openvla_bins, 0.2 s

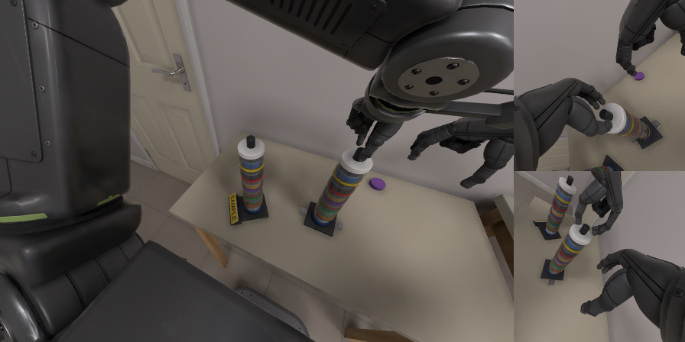R 316 -8 295, 0 65 76, -56 -63 54, 66, tips 13 0 104, 20 78 105, 5 79 106, -8 34 55, -18 33 50. L 194 -41 308, 0 66 75, -44 67 -59, 30, tips 13 -18 104, 20 -60 105, 5 -61 105, -8 -34 53, -18 -33 48. Base. Camera 489, 0 -66 -75

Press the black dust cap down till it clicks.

128 128 128 128 128 128 210 128 128 128 128 128 128 128 128 128 128 128 128 128 128 128 131 119 130 130 128 128 95 128 128 128 128 128 128 128 128 128 128 128 129 128 128 128 128 128 128
